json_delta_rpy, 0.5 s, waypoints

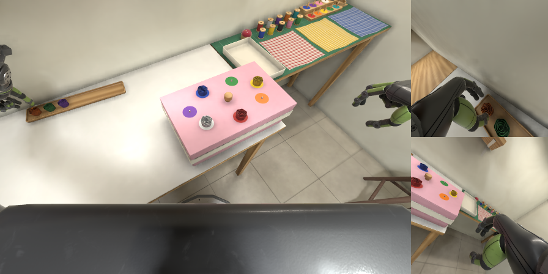R 342 -418 219, 26 1 -96, 93 25 26, 43, tips 15 18 124, 24 76 125, 6 76 125, -10 40 66, -21 39 59. L 498 701 66, 17 2 -98, 7 -100 -1, 36, tips 15 -21 124, 24 -72 125, 6 -73 125, -10 -40 67, -21 -39 59. Base. Head 0 62. Camera 85 0 566, 47 0 -88, 0 -100 0

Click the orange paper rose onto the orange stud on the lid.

{"right": {"position": {"x": 0.1, "y": 0.0, "z": -0.1}, "rotation": {"roll": 0.1, "pitch": 0.1, "yaw": 0.0}, "thumb": {"thumb_x": 0.0, "thumb_y": -0.2, "thumb_z": 0.0}, "index": {"index_x": 0.0, "index_y": 0.1, "index_z": 0.0}, "middle": {"middle_x": 0.0, "middle_y": 0.1, "middle_z": 0.0}, "ring": {"ring_x": 0.0, "ring_y": 0.0, "ring_z": 0.1}, "little": {"little_x": 0.3, "little_y": 0.0, "little_z": 0.1}}, "left": {"position": {"x": 1.8, "y": 1.3, "z": -38.9}, "thumb": {"thumb_x": 0.1, "thumb_y": 0.1, "thumb_z": 0.1}, "middle": {"middle_x": 0.0, "middle_y": 0.4, "middle_z": -0.2}, "ring": {"ring_x": -0.1, "ring_y": 0.0, "ring_z": 0.2}, "little": {"little_x": -0.5, "little_y": 0.0, "little_z": -0.2}}, "base": {"forward": 0.1, "left": -0.1, "turn_left": 0.0}}
